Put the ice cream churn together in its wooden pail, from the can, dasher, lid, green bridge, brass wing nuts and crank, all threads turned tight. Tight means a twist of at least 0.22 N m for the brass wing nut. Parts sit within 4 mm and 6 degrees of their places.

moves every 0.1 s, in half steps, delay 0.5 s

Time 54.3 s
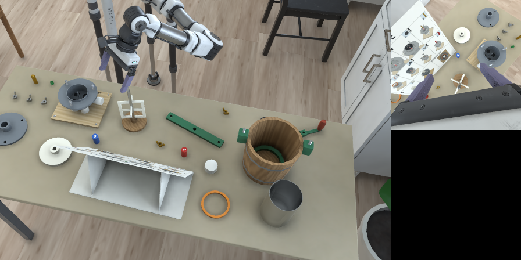C557 R445746456460587470435496576110e529753508

hold
R500496500
R500482500e500482500
R500464500e500464500
R500450500e500452500
R500446500e499448498
R500452500e500452500
R500456500e500456500
R500458500e500458500
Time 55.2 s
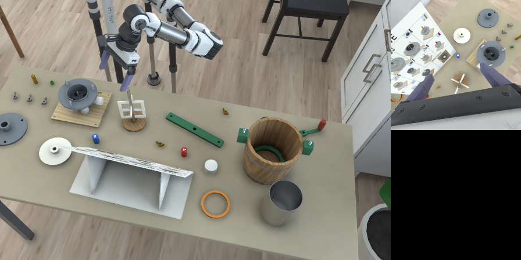C557 R445743456460587470435496576110e529752508

R500464500e500464500
R500480500e501476502
hold
hold
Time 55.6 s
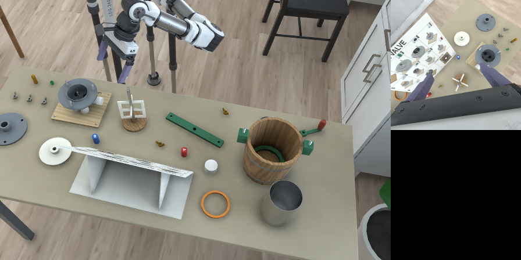C557 R445733456460587470435496576110e529742507

hold
hold
hold
Re514476510
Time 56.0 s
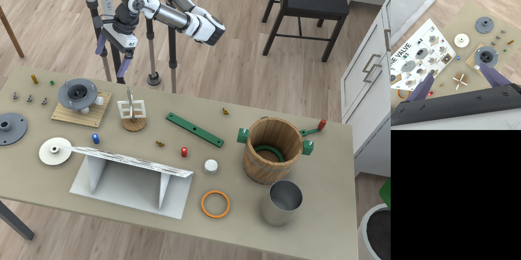C557 R445727456460587470435496576110e529734508

Re532446522
hold
hold
Re542398546
Re552364563
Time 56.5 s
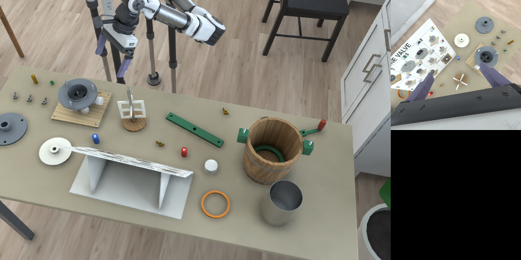C557 R445727456460587470435496576110e529734508

Re533382556
Re513412540
Re504408540
R500500500e498412541
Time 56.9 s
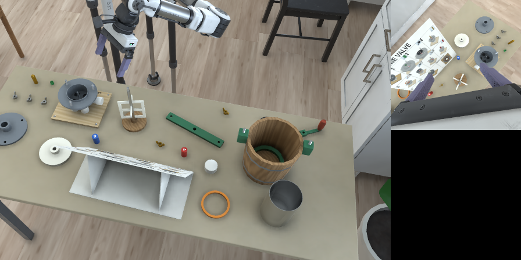C557 R445727456460587470435496576110e533727511

Re492414539
Re486416540
R500500500e480418538
Re480438530
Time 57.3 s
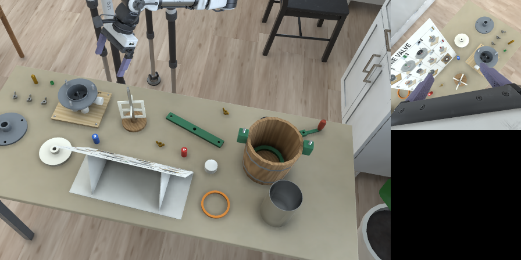C557 R445727456460587470435496576110e541703522

hold
hold
hold
B501501500
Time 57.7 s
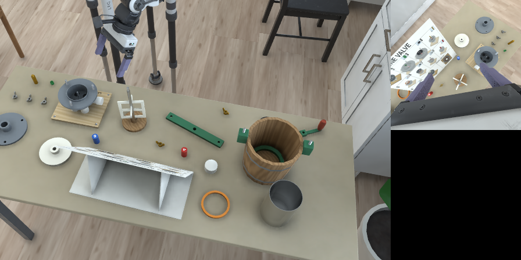C557 R445727456460587470435496576110e539685530

B506505500
B516512500
B527520500
B537527500
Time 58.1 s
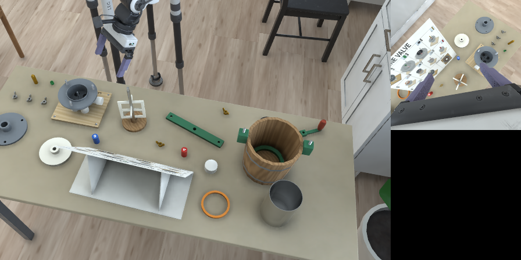C557 R445727456460587470435496576110e537677534

B544533500
B549537500
B552539501
B552540501
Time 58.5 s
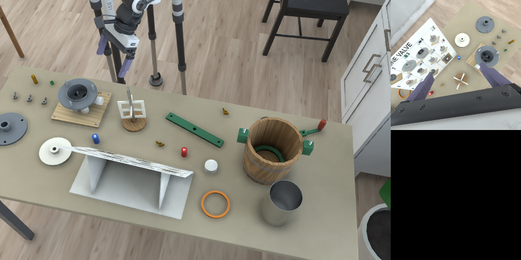C557 R448727455460587470435496576110e540677532

B550538500
B545534500
B538528500
B529522500
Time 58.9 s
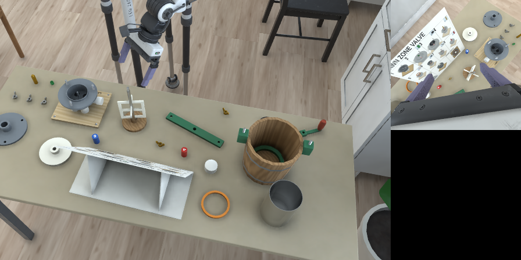C557 R468727446460587470435496576110e560677524

B519514500
B509507500
hold
hold
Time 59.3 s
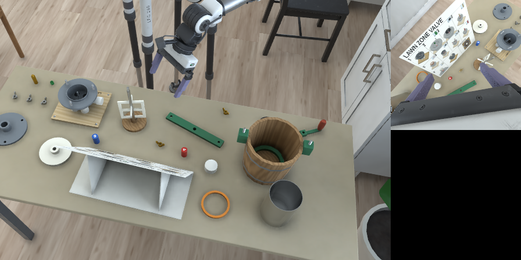C557 R493727436460587470435496576110e584677514

hold
hold
hold
hold
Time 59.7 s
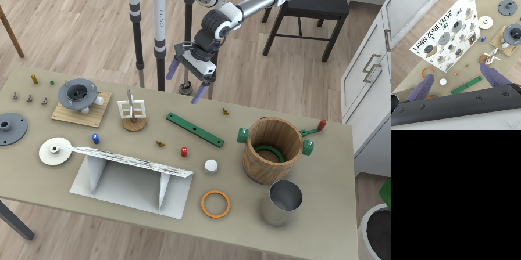C557 R504727431460587470435496576110e595677509

hold
R511508490500496500460e508516494
R524516477500490500460e516536487
R543528459498482500460e525562482
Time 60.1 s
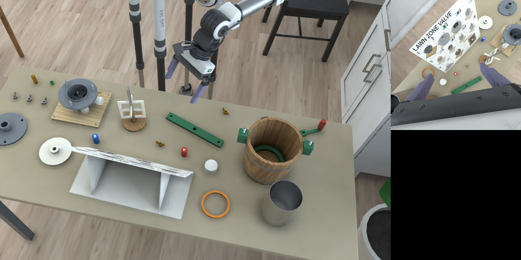C557 R503727432460587470435496576110e594677509

R557538444498476500460e526576478
R568544433498470501460e520558486
R573548430498468501460e512532495
R576548428498466500470
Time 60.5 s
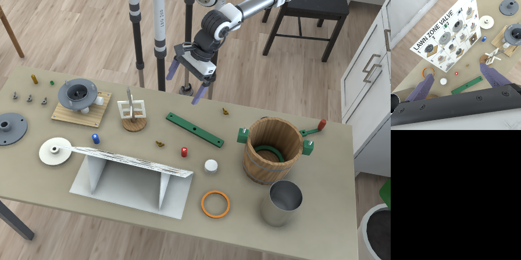C557 R504728430461587469433496574110e595678509

R576550428498466500500
R578550429496468499500
R578550429496468499500
R578548429498468500500
